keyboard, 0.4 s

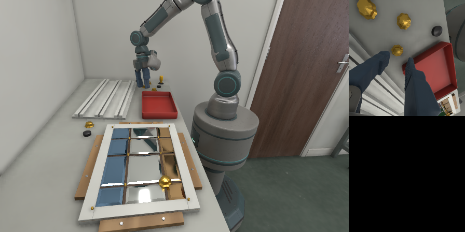R -129 350 976, 17 97 -16, 77 -23 -59, 41. Base. Camera 405, 4 48 88, 100 -8 0

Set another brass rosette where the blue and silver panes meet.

> f10 w5 q1
